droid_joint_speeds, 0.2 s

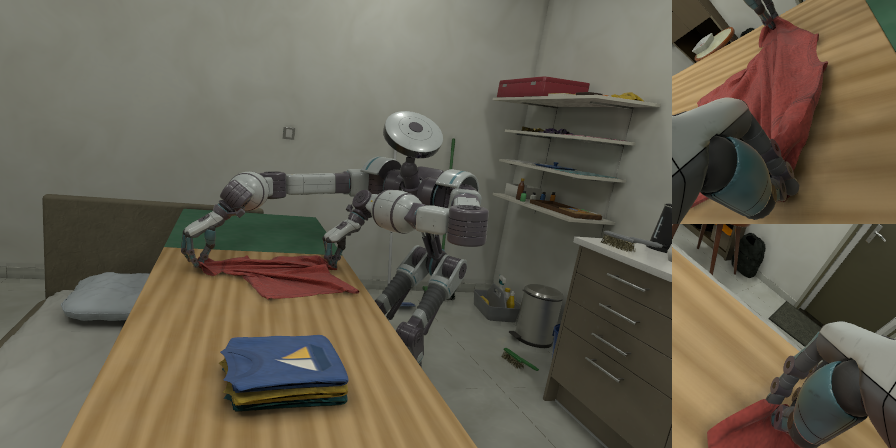R joints 119 35 -81 74 49 -77 67, 991 -242 35, 1 0 -100, 90 -43 0, 0, tips 23 51 152, 36 65 154, 6 64 152. L joints 126 34 -95 137 52 -88 93, 552 -27 23, -4 1 -100, -98 20 4, 0, tips 17 -61 148, 30 -56 152, 4 -65 156. Torso joints 274. Base. Camera 1806 1047 551, -74 -64 -22, -67 73 11

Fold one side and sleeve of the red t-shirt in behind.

[0.07, -0.03, -0.09, -0.11, 0.07, 0.08, -0.03, 1.00, 0.000, 0.000, 0.000, 0.000, 0.000, 0.000, 0.000, 0.000, 0.000, 0.01, 0.01, 0.01, 0.01, 0.01, 0.00, 0.00, 1.00, 0.000, 0.000, 0.000, 0.000, 0.000, 0.000, 0.000, 0.000, 0.000, -0.003, 0.000, 0.000, 0.00]
